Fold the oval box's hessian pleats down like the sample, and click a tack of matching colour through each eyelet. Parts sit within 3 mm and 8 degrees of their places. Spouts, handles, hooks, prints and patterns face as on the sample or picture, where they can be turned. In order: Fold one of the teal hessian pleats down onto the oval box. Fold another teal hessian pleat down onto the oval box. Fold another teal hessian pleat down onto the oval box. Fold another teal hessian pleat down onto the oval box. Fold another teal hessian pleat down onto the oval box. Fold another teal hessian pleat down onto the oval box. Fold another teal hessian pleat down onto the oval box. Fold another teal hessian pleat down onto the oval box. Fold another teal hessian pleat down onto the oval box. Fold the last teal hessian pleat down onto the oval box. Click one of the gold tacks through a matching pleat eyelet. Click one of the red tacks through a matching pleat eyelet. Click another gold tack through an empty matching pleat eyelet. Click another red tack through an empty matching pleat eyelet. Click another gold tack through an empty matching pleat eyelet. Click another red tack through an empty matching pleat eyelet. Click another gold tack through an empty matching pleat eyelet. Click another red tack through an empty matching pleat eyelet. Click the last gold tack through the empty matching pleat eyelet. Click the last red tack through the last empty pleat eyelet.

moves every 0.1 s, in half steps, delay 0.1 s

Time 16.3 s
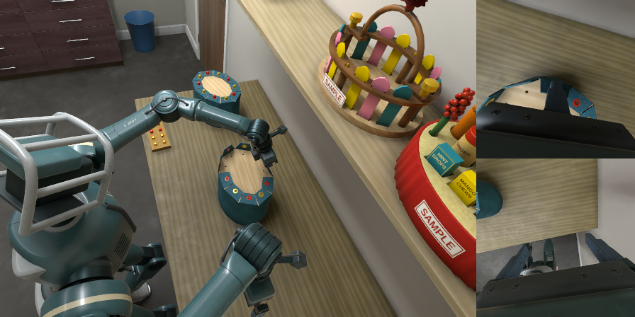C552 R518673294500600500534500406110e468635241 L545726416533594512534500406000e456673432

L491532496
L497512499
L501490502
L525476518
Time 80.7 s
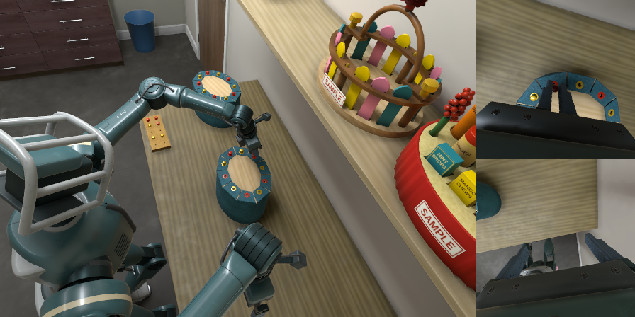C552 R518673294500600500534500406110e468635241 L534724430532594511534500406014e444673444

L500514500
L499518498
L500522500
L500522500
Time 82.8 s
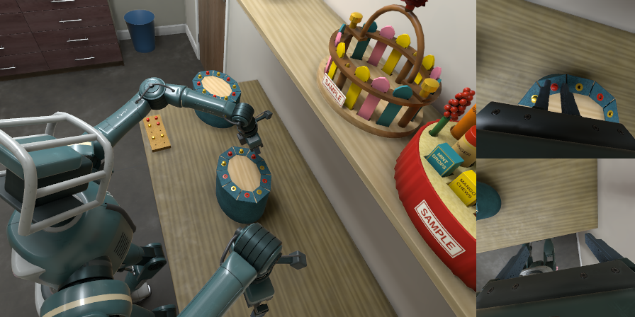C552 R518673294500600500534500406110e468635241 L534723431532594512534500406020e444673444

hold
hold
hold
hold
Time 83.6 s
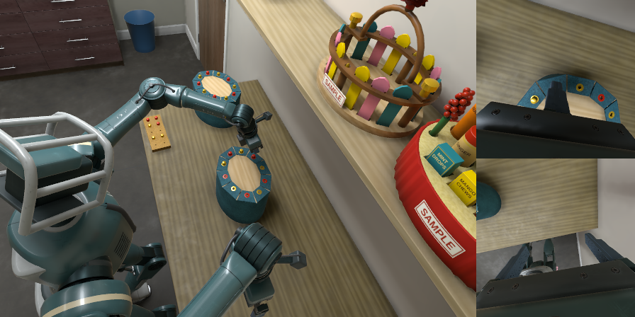C552 R518673294500600500534500406110e468635241 L534725430532594512534500406000e444673444

L500514500
L500508500
L500504500
L500504500
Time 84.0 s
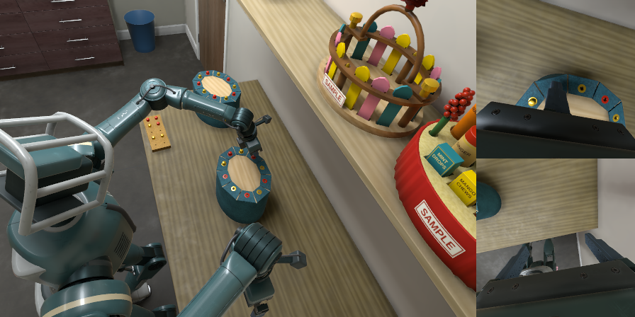C552 R518673294500600500534500406110e468635241 L534728430532594512534500406000e445674444

L500508500
hold
hold
L501530502
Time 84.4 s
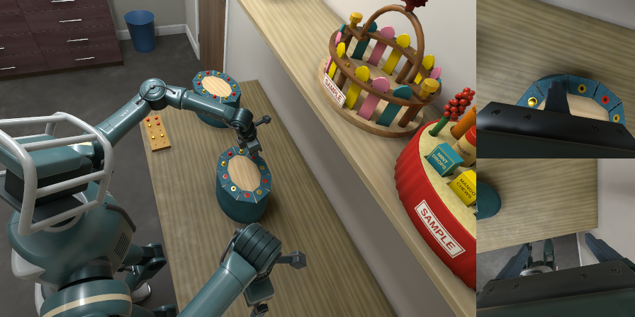C552 R518673294500600500534500406110e468635241 L534728430533594512534500406000e444674444

L504550502
L504556502
L504550502
L501522502
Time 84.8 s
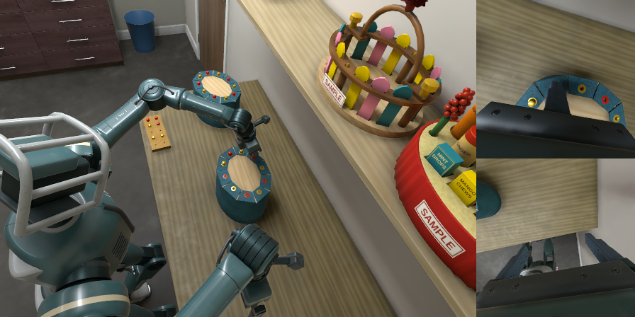C552 R517673293501600501534500406110e468635241 L534728430535593512534500406000e444675444

L500492500
L500474500
L500462500
L499474498
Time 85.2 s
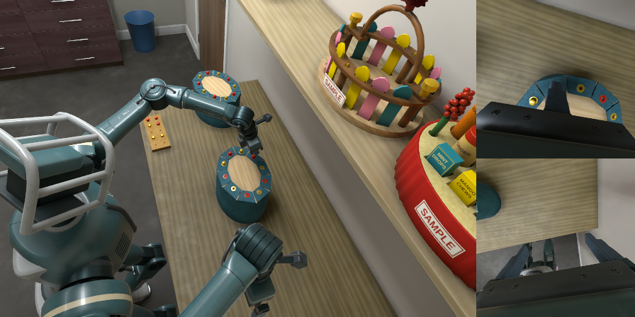C552 R518673294500600500534500406110e468635241 L535725430532594512534500406000e445674444

hold
hold
hold
hold
L496508500
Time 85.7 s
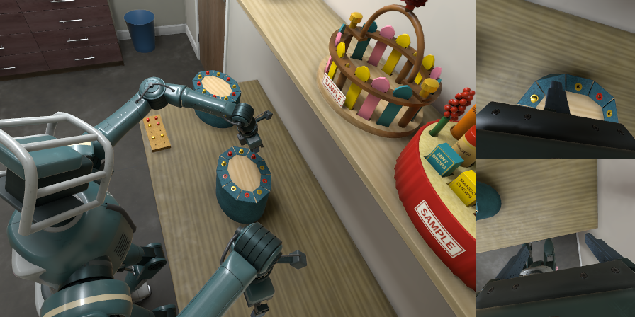C552 R518673294500600500534500406110e468635241 L534723430532594512534500406000e444673444

L492516498500500500534
hold
hold
hold
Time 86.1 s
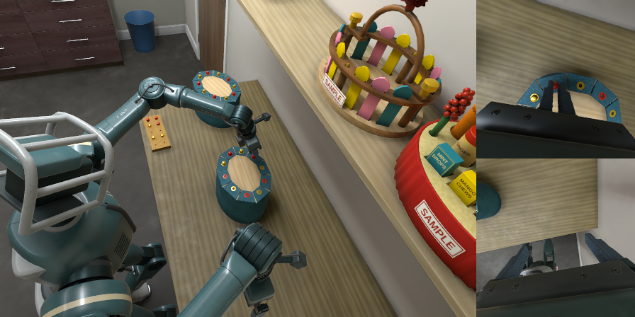C552 R518673294500600500534500406110e468635241 L533725430532594512534500406015e444673444

hold
hold
L500504500
L500516500
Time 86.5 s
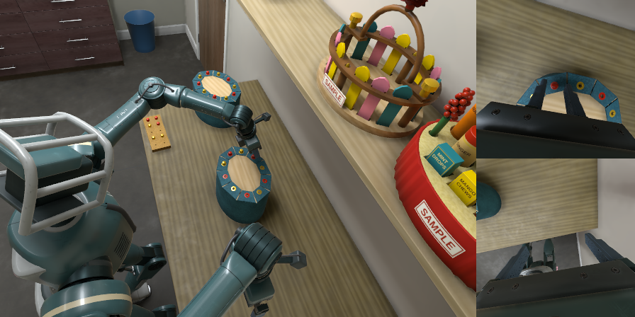C552 R518673294500600500534500406110e468635241 L533725430532594512534500406034e444673444

L500528500
L500526500
L500516500
L500508500
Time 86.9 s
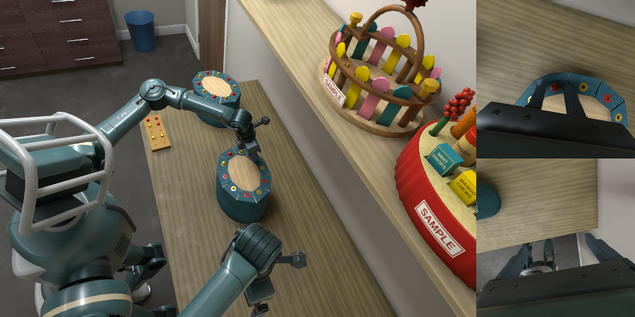C552 R518673294500600500534500406110e468635241 L533729430532594512534500406034e444675445

hold
hold
L500500500500500500466
hold
hold
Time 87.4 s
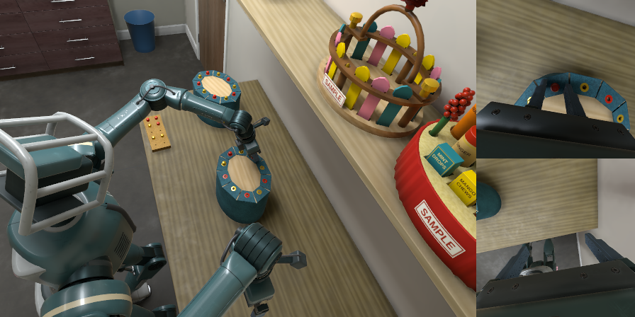C552 R518673294500600500534500406110e468635241 L533730430532594512534500406033e444676445

hold
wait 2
L500498500
L500494500
L500490500
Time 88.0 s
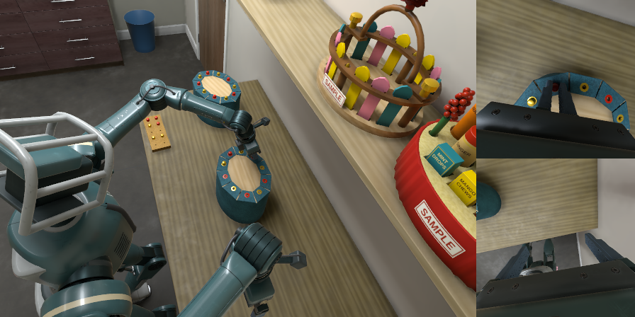C552 R518673294500600500534500406110e468635241 L533730430532594512534500406014e444676445

L500488500
hold
hold
hold
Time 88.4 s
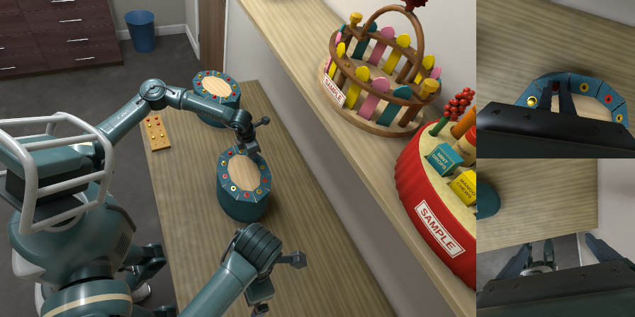C552 R518673294500600500534500406110e468635241 L533729430532594512534500406014e444675445

hold
L500502500
L500506500500500500513
hold
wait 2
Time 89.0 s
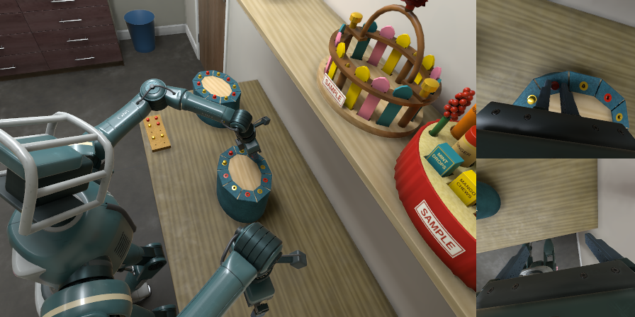C552 R518673294500600500534500406110e468635241 L534730430532594512534500406023e444675445

L498498501
L497474502500494500500
L491450505500486500500
L463450520500484500500
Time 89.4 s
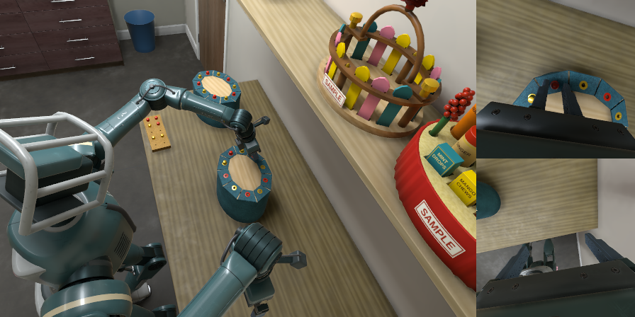C552 R518673294500600500534500406110e468635241 L533728430532594512536500407027e444674445

L430466538500484500500e436474537
L409484551500482500500
L402494551498482501500
L402500551499484503500
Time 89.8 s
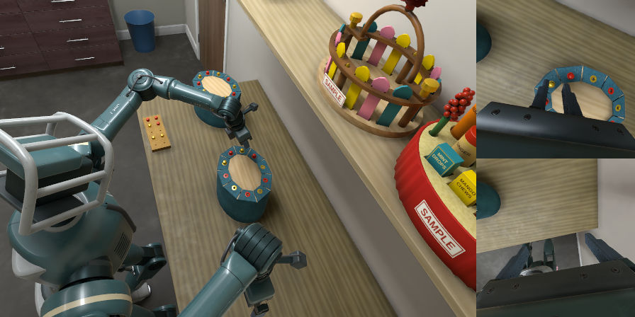C552 R518673294500600500534500406110e468635241 L520720437531594516547500412027e432670451

L404502550501484502500
L405504551500484500500
L403504552498484501500
L403506552499484503500
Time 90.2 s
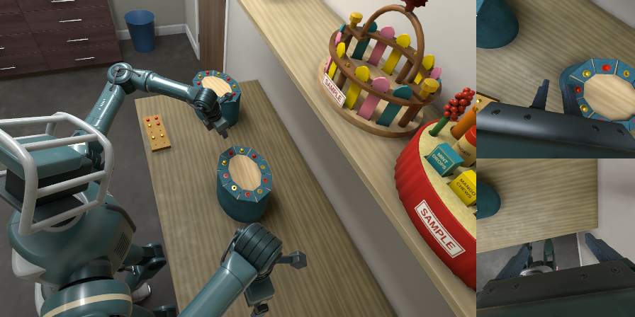C552 R518673294500600501534500406110e468635241 L500720448529594520557500418027e413673460

L404510550501484502500
L405514549501484502500
L405518549500482500500
L406524550500482500500
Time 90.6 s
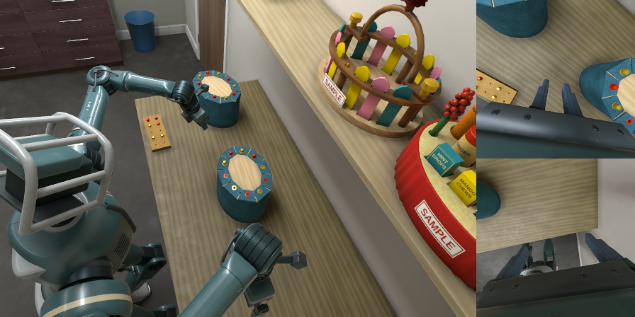C552 R518673294500600501534500406110e468635241 L479722459526594523567500426027e392681464

L408530549499484503500
L409536546499484503500
L412544544500484500500
L417554544500484500500e427560469
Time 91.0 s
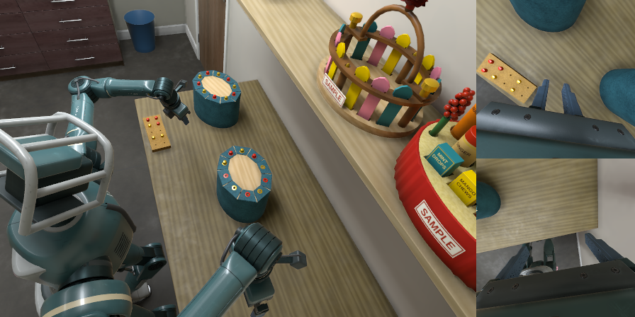C552 R518673294500600501534500406110e468635241 L459728469522594526576500435027e374693462

L422562541501484502500e435556467
L430572536501484502500
L437580531501484502500
L452576525500482500500
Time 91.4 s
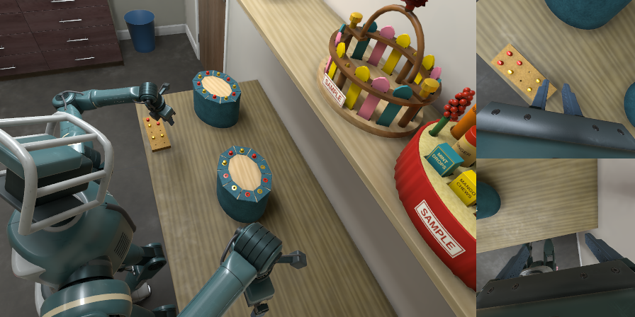C552 R518673294500600500534500406110e468635241 L442742478519594528583500444027e358704454

L466568516500482500500
L478554511500484500500e487510489
L485540507500486500500e494510494
L492522502500490500500
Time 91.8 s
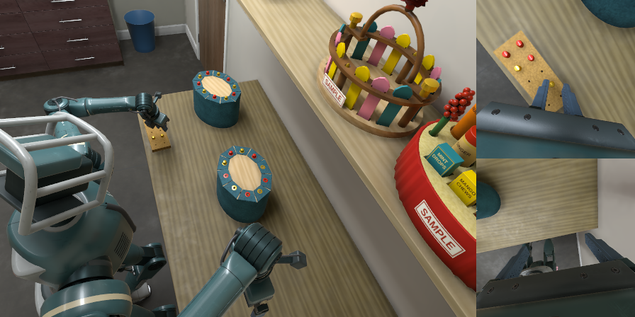C552 R518673294500600500534500406110e468635241 L434756482515594530589500455027e352707450

hold
hold
hold
hold
L502518499
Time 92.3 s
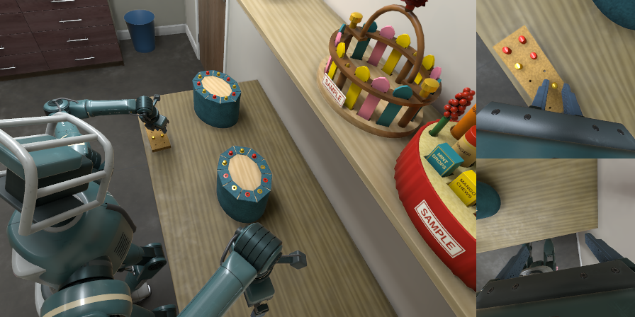C552 R518673294500600500534500406110e468635241 L433759483514594531591500459027e352708450

L502536499
L500536500e503484505
L500524500e503484505
L500512500
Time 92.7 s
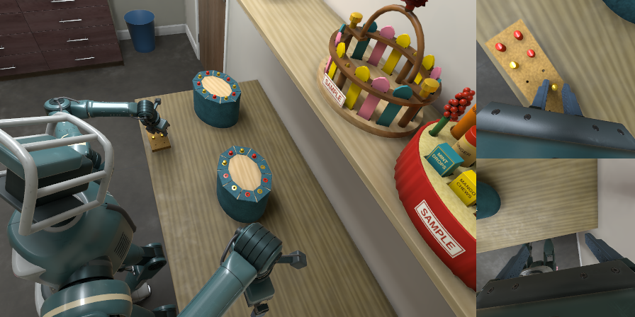C552 R518673294500600500534500406110e468635241 L434765483514594531591500459027e353706450

hold
hold
L500500500500500500474
hold
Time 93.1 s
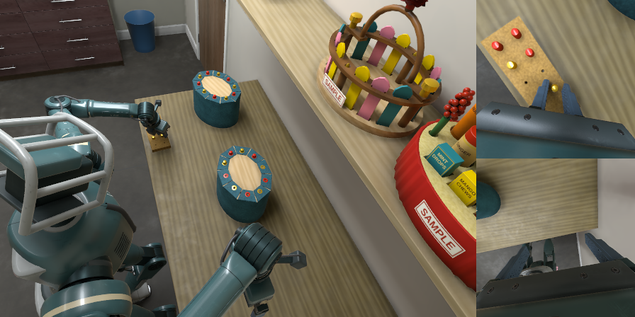C552 R518673294500600500534500406110e468635241 L434766483514594531591500459027e353705451

hold
hold
hold
hold
L500496500
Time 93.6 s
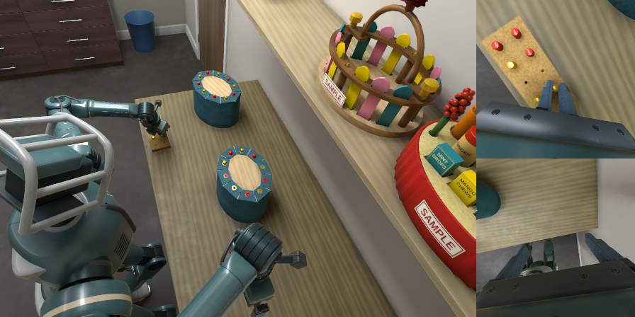C552 R518673294500600500534500406110e468635241 L434766483514594531591500459014e353705451

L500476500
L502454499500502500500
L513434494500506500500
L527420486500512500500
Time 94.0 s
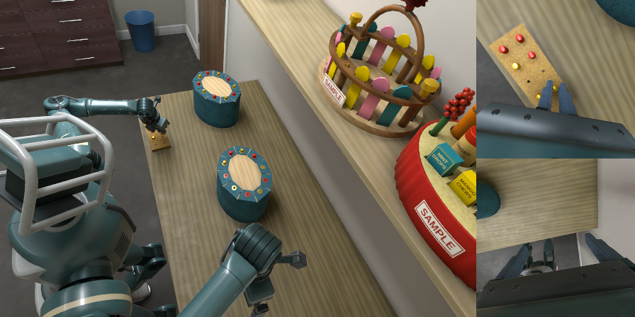C552 R518673294500600500534500406110e468635241 L434759482514594531591500458014e352705451

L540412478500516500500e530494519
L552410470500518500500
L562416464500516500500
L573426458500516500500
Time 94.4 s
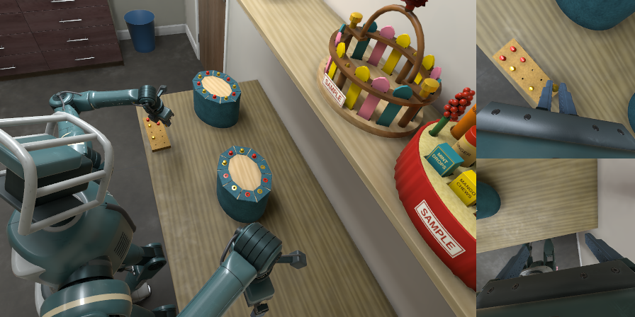C552 R518673294500600500534500406110e468635241 L443740477518594529585500447014e358703454

L579438454500516500500
L585448451500516500500
L590456447500516500500
L592464444500516500500
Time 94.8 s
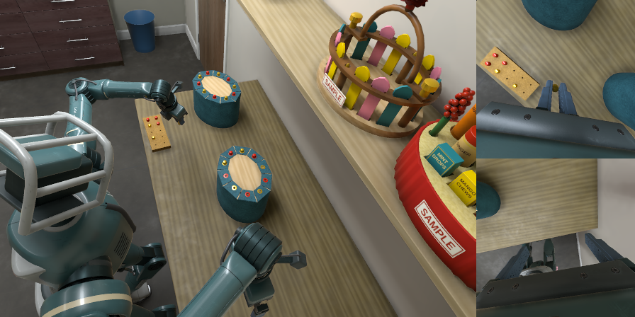C552 R518673294500600500534500406110e468635241 L460728467521594527578501438014e373692462

L592472444499516498500
L595478444499518498500
L597482443499518498500e592450493
L596488441500516500500
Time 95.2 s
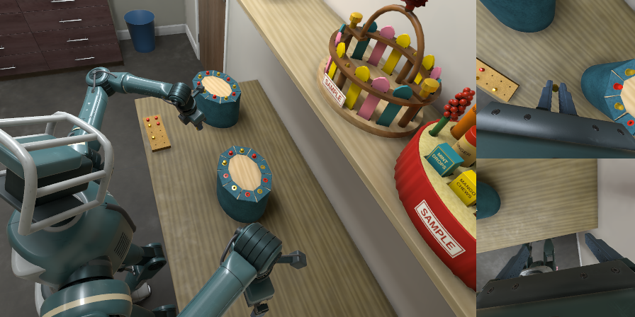C552 R518673294500600500534500406110e468635241 L480722455524594524570500428014e394681464

L596490441500516500500
L597494443499516498500
L597498443499516498500
L596500441499518498500
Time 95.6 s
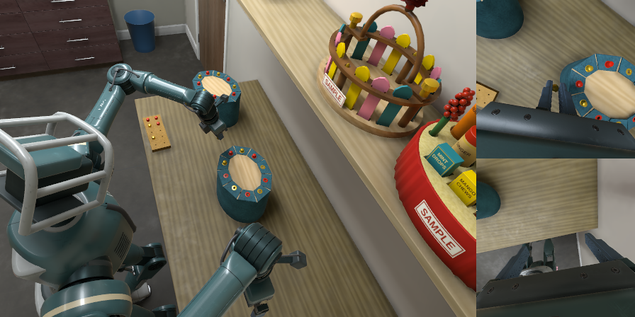C552 R518673294500600500534500406110e468635241 L501720442527594521561500421014e415673459

L596500441502518499500
L597500443502516499500e586488449
L597500443501516497500e585492443
L595500444499516498500
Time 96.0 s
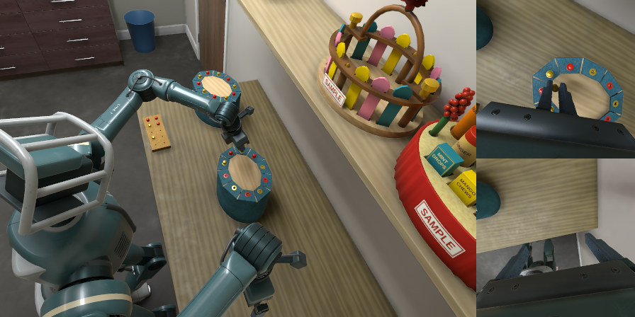C552 R518673294500600500534500406110e468635241 L522720429529594517551500414014e435671450

L583502452499516498500
L568506458501516497500
L548514471502516499500
L530520484500516500500
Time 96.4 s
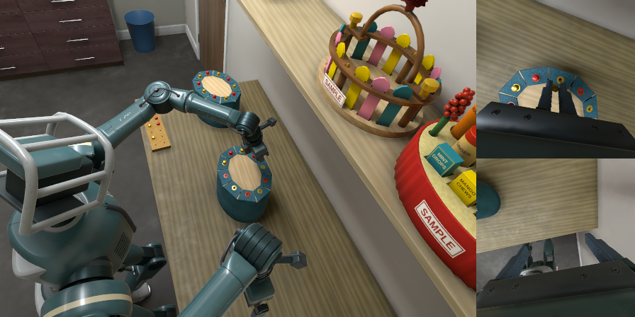C552 R518673294500600500534500406110e468635241 L539721419531594513540500408014e450672438

L515514493500510500500
hold
L500500500
hold
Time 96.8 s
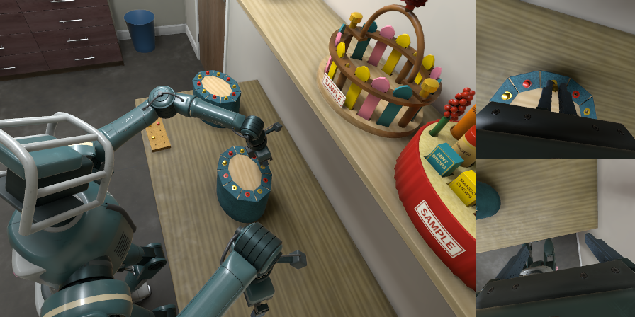C552 R518673294500600500534500406110e468635241 L541723417532594512534500406014e453674435

hold
hold
hold
L498500501
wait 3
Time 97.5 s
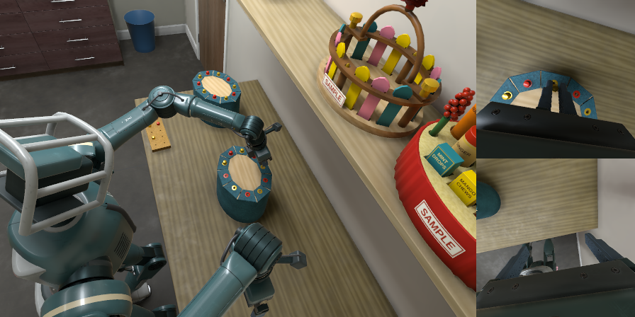C552 R518673294500600500534500406110e468635241 L541723417532594512534500406014e453674435

L502506503
L504510507
L503512505
L503510501
L500514500
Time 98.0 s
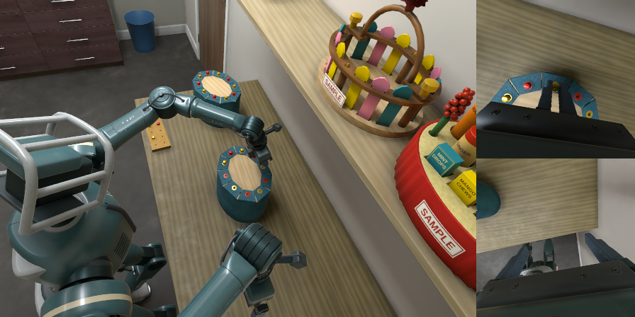C552 R518673294500600500534500406110e468635241 L542725418532594512534500406014e453675435

L499518498
L500522500
L500522500
L500514500
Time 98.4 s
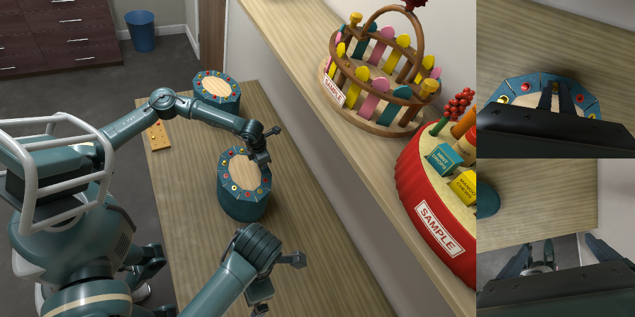C552 R518673294500600500534500406110e468635241 L542729418532594512534500406014e453677436

hold
hold
hold
L498504501
L498504501500500500510
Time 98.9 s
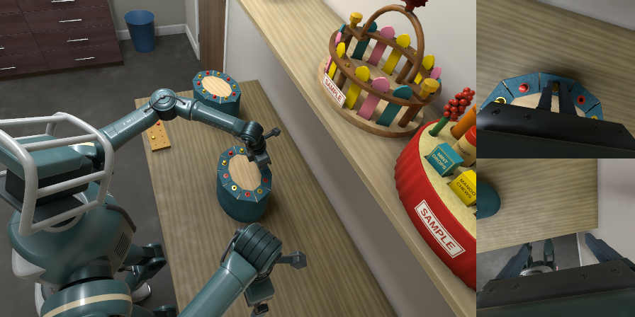C552 R518673294500600500534500406110e468635241 L542730418532594512534500406014e453677436

hold
hold
L500500500
hold
L500506500
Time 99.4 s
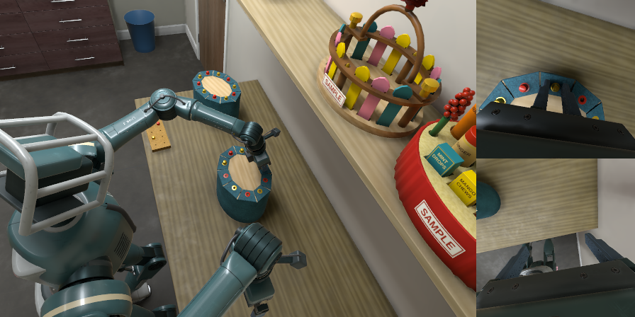C552 R518673294500600500534500406110e468635241 L542731418532594512534500406024e453678436

L502506499500500500504
L506474501
L511444503
L508450502
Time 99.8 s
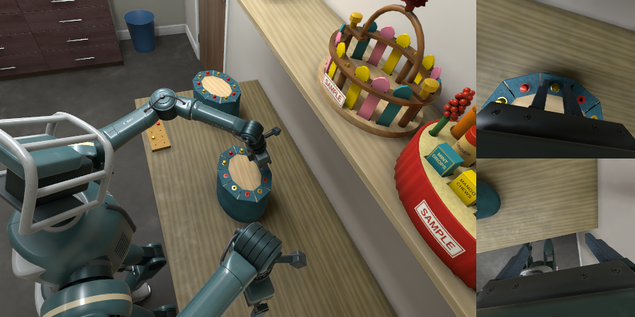C552 R518673294500600500534500406110e468635241 L543728419532594512534500406028e454677436

L503482501
hold
L500500500500500500493
hold
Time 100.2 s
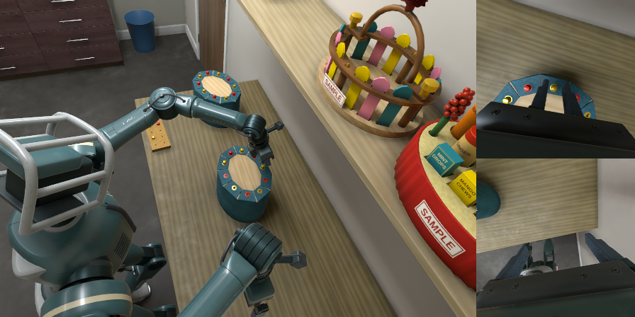C552 R518673294500600500534500406110e468635241 L543723419532594512534500406028e454675434

hold
hold
L500500500500500500480
hold
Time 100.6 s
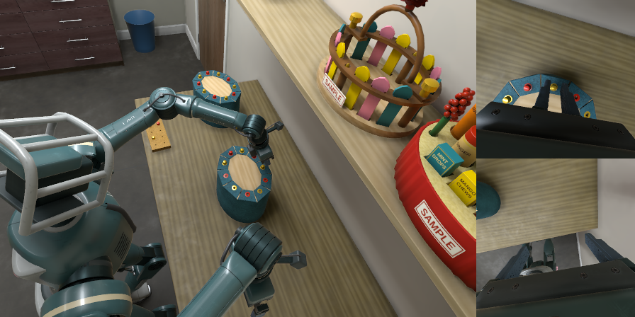C552 R518673294500600500534500406110e468635241 L543723419532594512534500406016e454675434

hold
hold
hold
hold
L497514499
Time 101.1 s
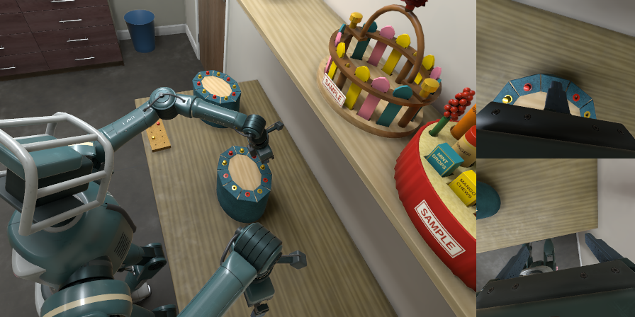C552 R518673294500600500534500406110e468635241 L543723419532594512534500406000e454675434

L497526499
L498526501
L500516500
hold
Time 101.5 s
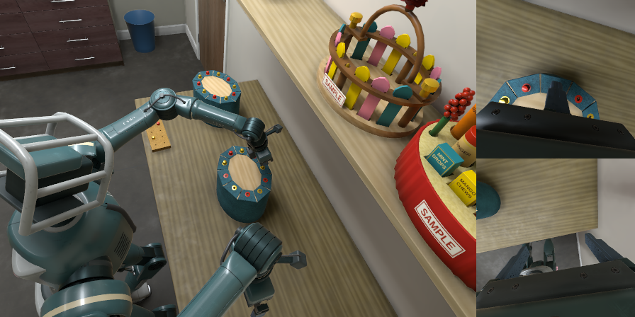C552 R518673294500600500534500406110e468635241 L543727419532594512534500406000e454676435

L500502500
L500504500
L500508500
hold
